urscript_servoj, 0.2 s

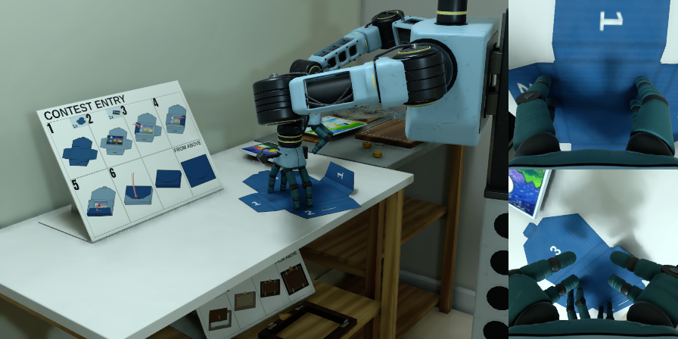R joints 95 48 -111 110 -92 73 54, 434 -180 855, -1 0 -100, -99 -14 1, 39, tips 19 -28 112, 19 28 112, -19 28 112, -19 -28 112. L joints 79 13 -103 90 -102 74 41, 417 -11 793, 0 0 -100, 78 -63 0, 112, tips 18 66 131, 19 -66 131, -19 -66 131, -19 66 131. Torso joints 672. Base. Camera -155 1505 1394, 38 -87 -31, -92 -40 -1
servoj([1.6540, 0.8421, -1.9314, 1.9202, -1.6128, 1.2711, 0.9349]) # right
rq_move(165) # right
set_thumb([0.019, -0.028, 0.112]) # right
set_index([0.019, 0.028, 0.112]) # right
set_middle([-0.019, 0.028, 0.112]) # right
set_ring([-0.019, -0.028, 0.112]) # right
servoj([1.3740, 0.2281, -1.8015, 1.5699, -1.7733, 1.3000, 0.7127]) # left
rq_move(0) # left
set_thumb([0.018, 0.066, 0.131]) # left
set_index([0.019, -0.066, 0.131]) # left
set_middle([-0.019, -0.066, 0.131]) # left
set_ring([-0.019, 0.066, 0.131]) # left
set_torso([0.672])
set_base([0.000, 0.000, 0.0000])

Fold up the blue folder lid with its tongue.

servoj([1.6155, 0.7707, -1.9157, 1.7578, -1.5826, 1.2618, 1.0439]) # right
set_index([0.019, 0.027, 0.112]) # right
servoj([1.3628, 0.2248, -1.8097, 1.5603, -1.7823, 1.2868, 0.7114]) # left
rq_move(24) # left
set_thumb([0.019, 0.063, 0.132]) # left
set_index([0.019, -0.060, 0.134]) # left
set_middle([-0.019, -0.059, 0.134]) # left
set_ring([-0.019, 0.061, 0.133]) # left
set_base([0.000, 0.000, -0.0001])
